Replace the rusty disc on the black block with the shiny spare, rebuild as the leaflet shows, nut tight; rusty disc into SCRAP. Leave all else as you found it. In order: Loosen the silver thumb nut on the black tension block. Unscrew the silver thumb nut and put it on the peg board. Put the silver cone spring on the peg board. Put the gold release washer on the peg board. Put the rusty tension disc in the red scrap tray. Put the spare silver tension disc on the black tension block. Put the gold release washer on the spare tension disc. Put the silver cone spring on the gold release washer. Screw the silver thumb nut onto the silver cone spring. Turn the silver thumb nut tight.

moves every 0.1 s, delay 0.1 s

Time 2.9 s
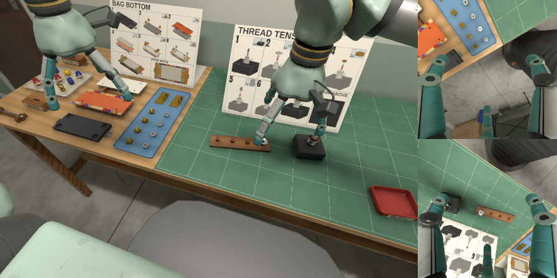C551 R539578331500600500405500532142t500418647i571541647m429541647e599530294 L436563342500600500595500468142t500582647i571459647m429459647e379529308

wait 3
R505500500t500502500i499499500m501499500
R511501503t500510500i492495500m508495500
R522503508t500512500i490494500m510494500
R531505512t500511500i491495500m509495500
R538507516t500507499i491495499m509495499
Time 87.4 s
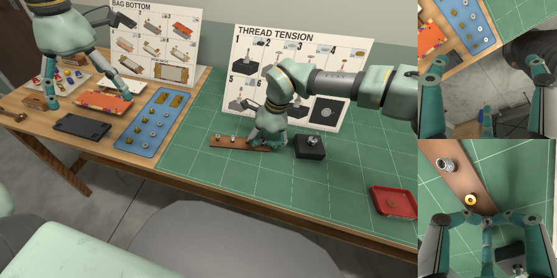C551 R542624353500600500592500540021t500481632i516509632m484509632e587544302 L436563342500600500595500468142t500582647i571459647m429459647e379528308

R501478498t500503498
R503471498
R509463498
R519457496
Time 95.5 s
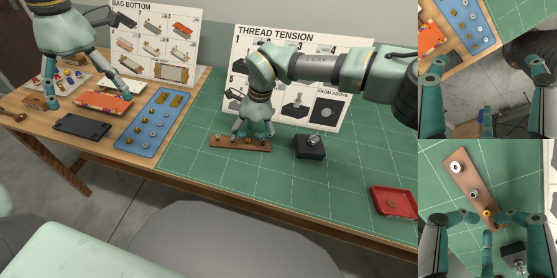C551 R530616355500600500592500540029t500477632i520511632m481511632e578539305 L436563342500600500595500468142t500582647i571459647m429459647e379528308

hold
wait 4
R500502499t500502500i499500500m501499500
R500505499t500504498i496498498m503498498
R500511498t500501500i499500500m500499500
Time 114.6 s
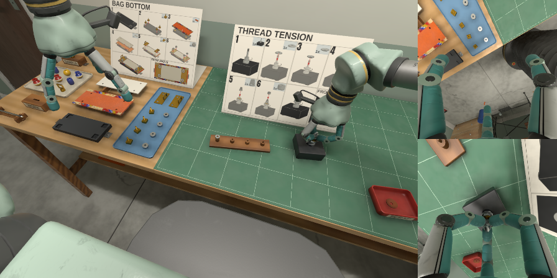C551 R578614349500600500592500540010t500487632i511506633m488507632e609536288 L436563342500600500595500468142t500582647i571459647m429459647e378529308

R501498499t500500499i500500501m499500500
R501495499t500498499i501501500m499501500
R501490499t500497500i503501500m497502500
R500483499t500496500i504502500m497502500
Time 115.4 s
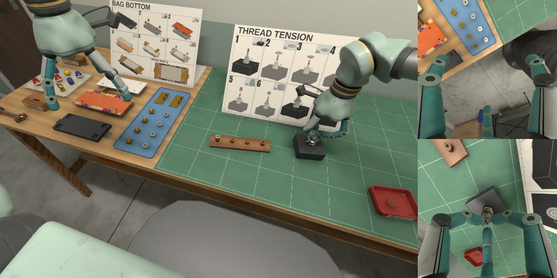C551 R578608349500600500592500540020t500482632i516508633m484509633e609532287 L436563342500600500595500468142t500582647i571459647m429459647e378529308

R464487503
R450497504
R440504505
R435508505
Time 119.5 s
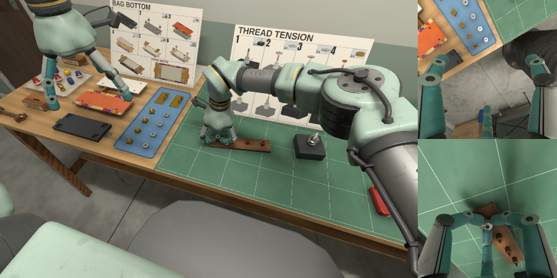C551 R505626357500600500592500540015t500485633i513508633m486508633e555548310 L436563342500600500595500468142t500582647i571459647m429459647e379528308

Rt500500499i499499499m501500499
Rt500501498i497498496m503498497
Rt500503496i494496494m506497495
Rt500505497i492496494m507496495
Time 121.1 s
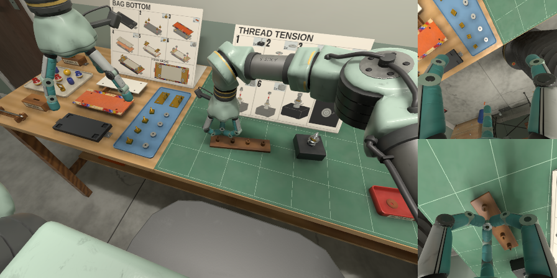C551 R510616357500600500591500541011t500487632i511506632m488506632e558541309 L436563342500600500595500468142t500582647i571459647m429459647e379528308

R567480490499499500500e558487486
R571482490499498500500
R571483490
R572483490500498500500
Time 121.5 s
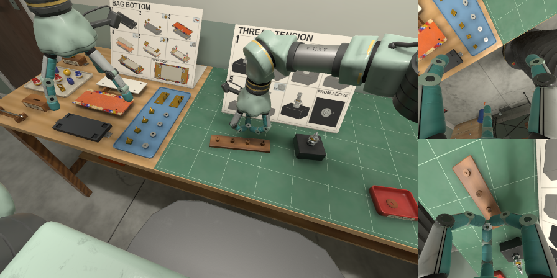C551 R531610354500600500591500542011t500487632i511506632m488506632e576536305 L436563342500600500595500468142t500582647i571459647m429459647e379528308

R571483490
R572484490
R572483490500499500500
R569485490
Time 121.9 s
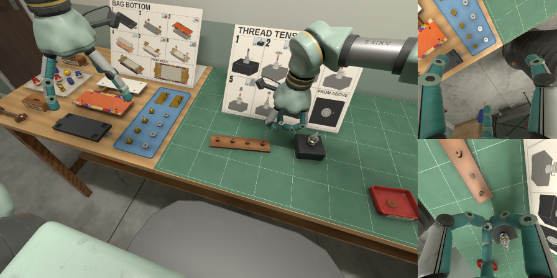C551 R554605352500600500590500543011t500487632i511506632m488506632e594531297 L436563342500600500595500468142t500582647i571459647m429459647e379529308

R564488491
R553494492
R541500494
R526504495
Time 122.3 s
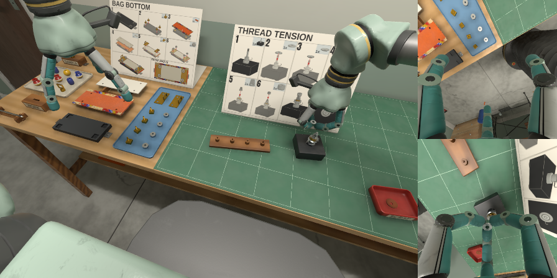C551 R573602350500600500590500544011t500487632i511506632m488506632e606529289 L436563342500600500595500468142t500582647i571459647m429459647e379529308

R514506497
R506505498
hold
hold
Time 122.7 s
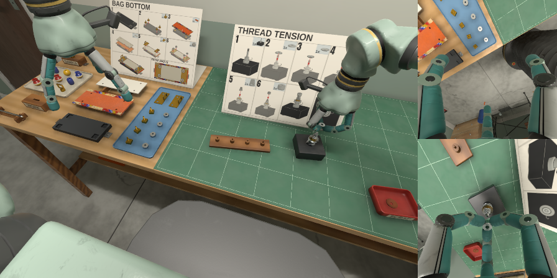C551 R578604349500600500590500544011t500487632i511506632m488506632e609530287 L435563342500600500595500468142t500582647i571459647m429459647e378529308

hold
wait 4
R500501498
R500503499
R500505499
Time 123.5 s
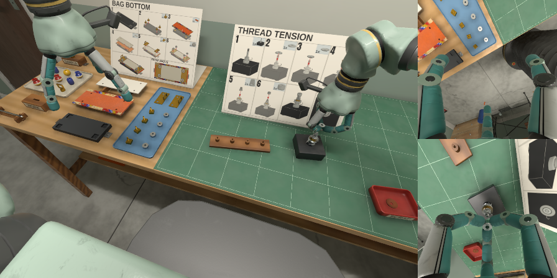C551 R578604349500600500590500544011t500487632i511506632m488506632e609530287 L436563342500600500595500468142t500582647i571459647m429459647e379529308

R500506499
R500507499
R500507498
R501506498
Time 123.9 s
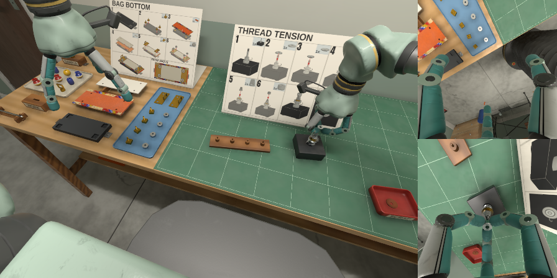C551 R578606349500600500590500544011t500487632i511506632m488506632e609531287 L436563342500600500595500468142t500582647i571459647m429459647e379529308

R501506498
R501506499
R500507499
R500506499
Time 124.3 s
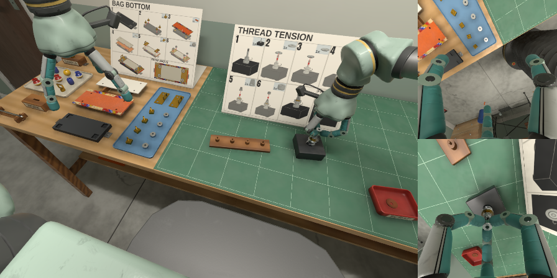C551 R578609349500600500590500544011t500487632i511506632m488506632e609533287 L436563342500600500595500468142t500582647i571459647m429459647e379529308

hold
hold
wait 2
R500499499500501500500
R500499499500511500500i494495495
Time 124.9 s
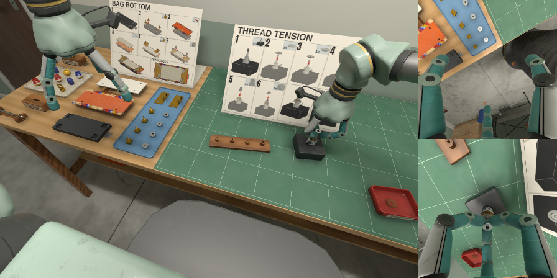C551 R578610349500600500590500544011t500487632i511507632m488506632e609534287 L436563342500600500595500468142t500582647i571459647m429459647e378529308

R500499499500524500500
R500499499500543500500t500503498i495496496m505498497
R500499499500558500500i494496496m506497497
R500499499500568500500
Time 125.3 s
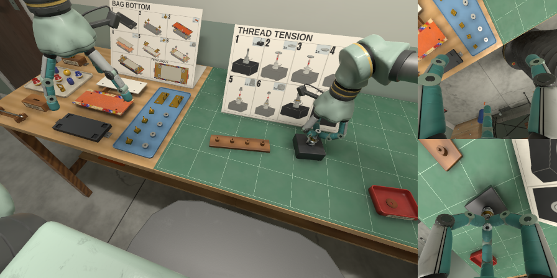C551 R578610349500600500597500524011t500487632i512506632m488507632e609534288 L436563342500600500595500468142t500582647i571459647m429459647e378529308

R500499499500572500500
R500499499500574500500m506496496
R500499498500574500500
R500499498500574500500
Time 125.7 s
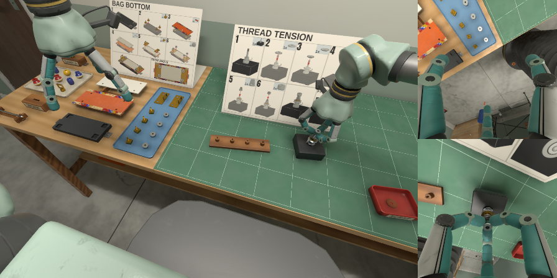C551 R578610349500600500586500449011t500487632i512506632m488507632e610536287 L436563342500600500595500468142t500582647i571459647m429459647e378529308

R500499499500574500500
R500500499500574500500
R501499499500574500500
R501499499500574500500
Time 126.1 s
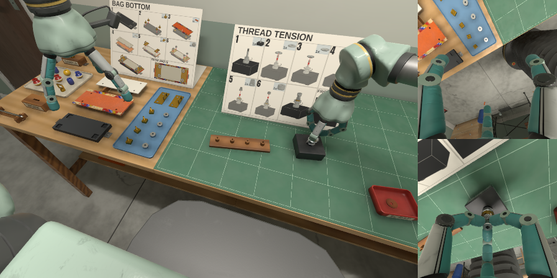C551 R578610349500600500522500402011t500487632i512506632m489507632e610538287 L436563342500600500595500468142t500582647i571459647m429459647e378529308

R501499499500574500500t500504498i492497495m504496497
R500500499500574500500
R500499499500574500500
R500499498499574500500
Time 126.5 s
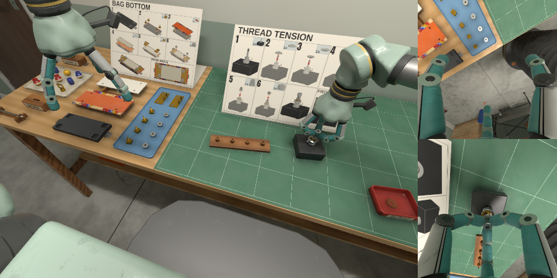C551 R578610349500600500443500418011t500487632i512506632m488506632e611541287 L436563342500600500595500468142t500582647i571459647m429459647e379529308

R500499499500574500500
R500500499500574500500
R500499498500574500500
R500499498500574500500
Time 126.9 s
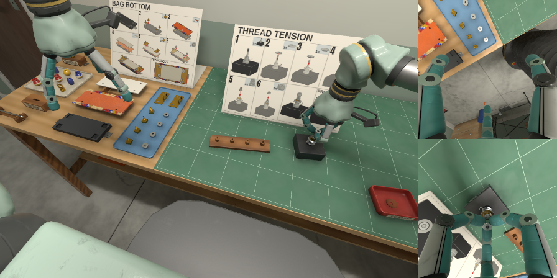C551 R578610349500600500401500486011t500486632i512506632m488505632e611544287 L436563342500600500595500468142t500582647i571459647m429459647e378529308

R500499498500574500500
R500499499500574500500
R500499499500572500500
R500499498500563500500
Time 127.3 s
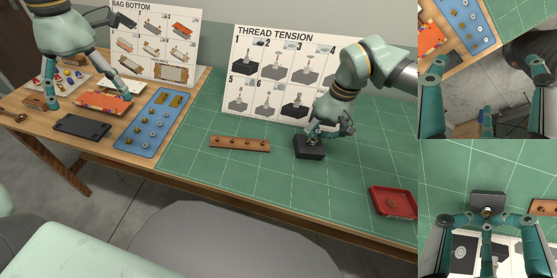C551 R578610349500600500422500563011t500486632i511506632m488505632e612548287 L436563342500600500595500468142t500582647i571459647m429459647e378529308

R500500498500550500500i494496496m506498496
R500499499500532500500
hold
R500499499
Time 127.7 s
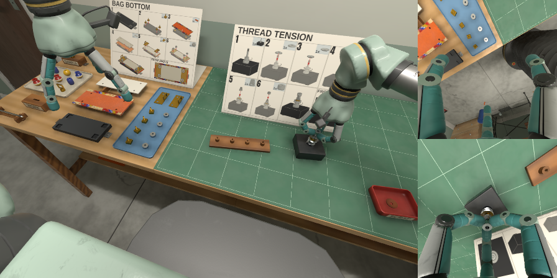C551 R578610349500600500473500596011t500486632i511506632m488506632e612551287 L435563342500600500595500468142t500582647i571459647m429459647e378529308

hold
hold
R500499498500489500500t500503498i495498497m504498498
R500499498500476500500t500501499i498499499m502499499
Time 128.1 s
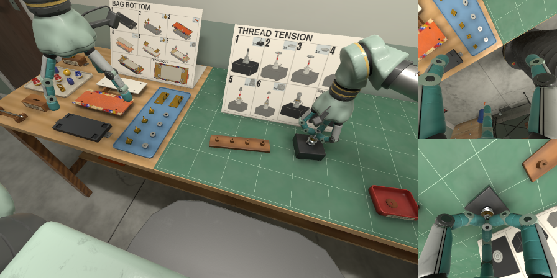C551 R578610349500600500478500597011t500486632i511506632m488506632e611551287 L435563342500600500595500468142t500582647i571459647m429459647e378529308

R500498498500457500500t500499500i501500500m499500500
R501498498500444500500t500498500i502500500m499501500
R501498498500435501500t500497500i503501500m498502500
R501498498500431501500t500497500
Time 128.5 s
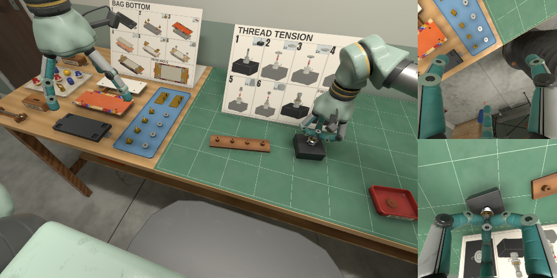C551 R578610349500600500436500577014t500485632i513507632m486506632e612549287 L435563342500600500595500468142t500582647i571459647m429459647e378529308

R501498499500429500500t500498500
R501498499501429500500i502501500
R500498499501429500500m499501500
R500498499500429500500i501501500
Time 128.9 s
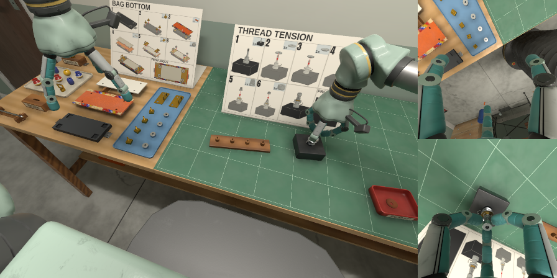C551 R578610349500600500400500510018t500482632i515508632m485508632e611545287 L436563342500600500595500468142t500582647i571459647m429459647e378529308

R501499499500429500500
R501499499500429500500
R500499499500429501500
R500499498500429500500m500501500
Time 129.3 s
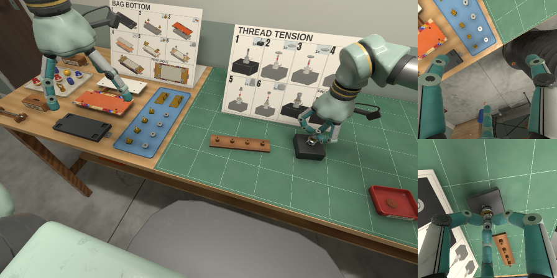C551 R578610349500600500423500436020t500482632i515509632m484508632e611542287 L436563342500600500595500468142t500582647i571459647m429459647e379529308

R500498499500429500500
R501498498500429500500
R501499499500429500500
R501498498500429501500
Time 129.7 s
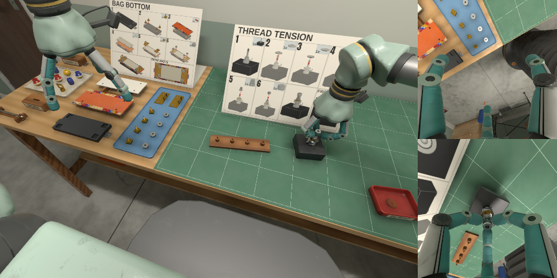C551 R578610349500600500491500400020t500482632i515509632m484509632e610539287 L436563342500600500595500468142t500582647i571459647m429459647e379529308

R501499498500429500500
R500499498500429501500
R500499499501429500500
R500498499501429501500
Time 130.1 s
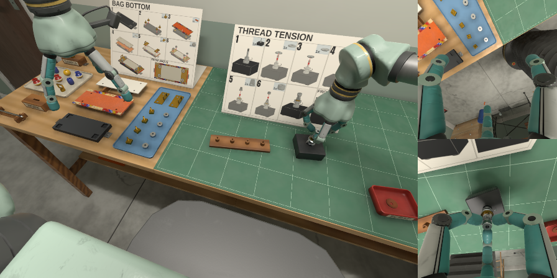C551 R578610349500600499565499424020t500482632i515509632m484509632e610537287 L436563342500600500595500468142t500582647i571459647m429459647e379529308

R501498499500428500500
R501499498500428500500
R501499499500429500500
R501499499500429500500
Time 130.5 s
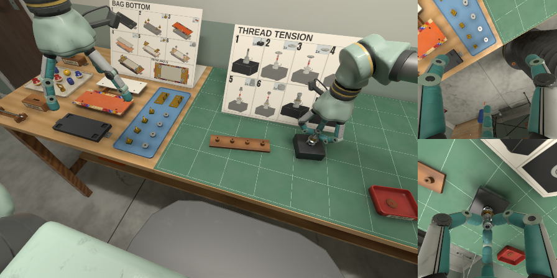C551 R578610349500600500600500493020t500482632i515509632m484509632e609535287 L436563342500600500595500468142t500582647i571459647m429459647e379529308

R500499499500429500500
R500499499500429500500
R500499498500429500500
R500499498500431500500
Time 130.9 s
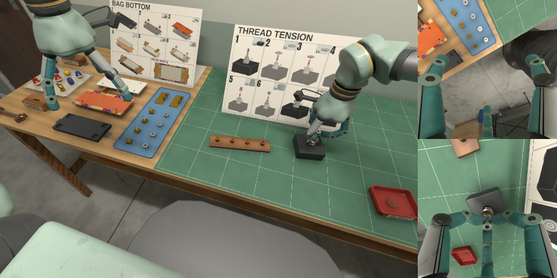C551 R578610349500600500575500566020t500482632i515509632m484509632e609533288 L436563342500600500595500468142t500582647i571459647m429459647e379529308

R501498498500440501500
R501498499500452500500
R501498499500470500500
R500499499500484500500
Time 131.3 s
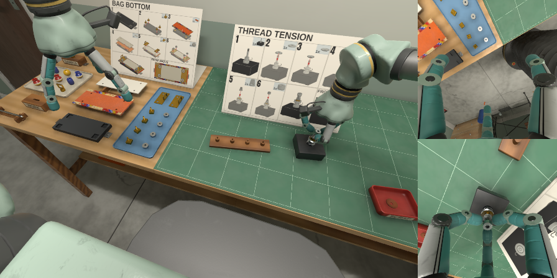C551 R578610349500600500520500598020t500482632i515509632m484509632e608532287 L436563342500600500595500468142t500582647i571459647m429459647e379529308

hold
hold
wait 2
Rt500505500i496498500m504498500
hold
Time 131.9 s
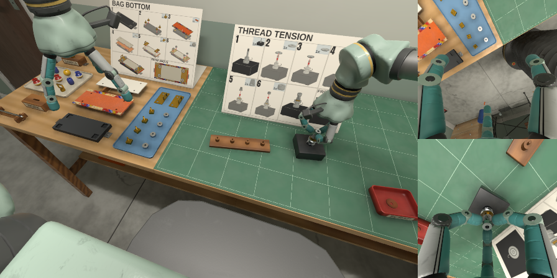C551 R578610349500600500511500599020t500482632i515509632m484509632e608532288 L436563342500600500595500468142t500582647i571459647m429459647e379529308

Rm504498500
Rt500499500i496498500m504497500
Rt500500499i498499499m501499499
Rt500503498i496498497m504497497
Rt500506497i494496495m506496495
hold
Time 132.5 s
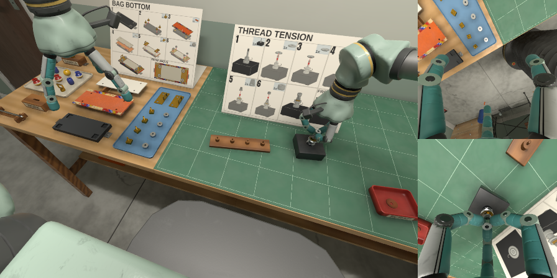C551 R578610349500600500511500599012t500486632i512507632m488507632e608532288 L436563342500600500595500468142t500582647i571459647m429459647e379529308

R501498498500506500500
R501498498500517500500
R501498498500533500500
R501498498500549500500
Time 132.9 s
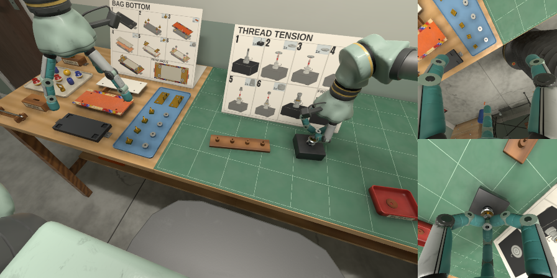C551 R578610349500600500521500598011t500487632i512506632m488507632e608532288 L436563342500600500595500468142t500582647i571459647m429459647e379529308

R500498498501561500500
R500498498501568500500
R500498498501570500500
R500498498500571500500
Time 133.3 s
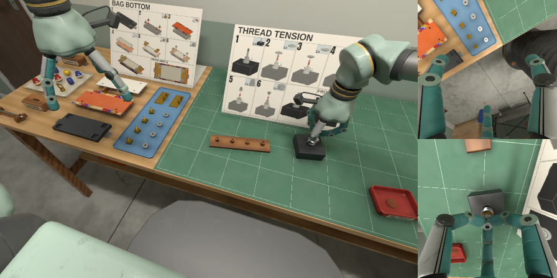C551 R578610349500600500576500565011t500487632i512506632m489507632e609533287 L436563342500600500595500468142t500582647i571459647m429459647e379529308

R500499498500571500500
R500499498500571500500
R500498498500571500500
R500498498500571500500
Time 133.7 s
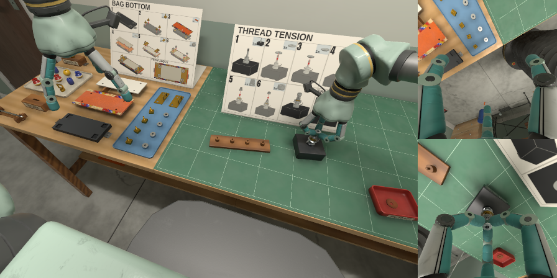C551 R578610349500600500600500491011t500487632i512506632m489507632e609534287 L435563342500600500595500468142t500582647i571459647m429459647e378529308

R500498498500571500500
R500499499500571500500
R500499499500571500500
R501498499500572500500
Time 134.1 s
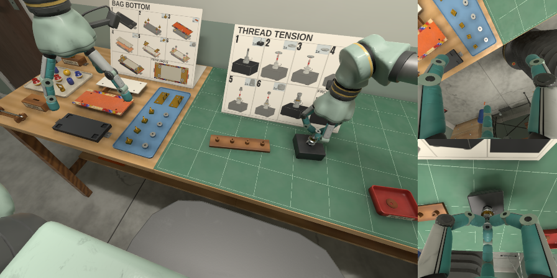C551 R578610349500600500564500423011t500487632i512506632m489507632e610536287 L435563342500600500595500468142t500582647i571459647m429459647e378529308

R501498499500572500500e501511501
R500498499500572499500
R500499498500571499500
R500499498500571499500m504495496
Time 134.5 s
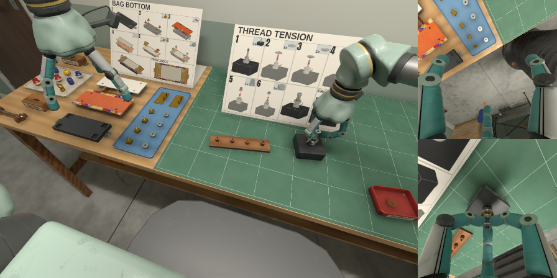C551 R578610349500600500489500401011t500487632i512506632m489507632e610539287 L435563342500600500595500468142t500582647i571459647m429459647e378529308

R500498498500571500500
R501498499500571500500
R501498499500571500500
R501499499500571500500
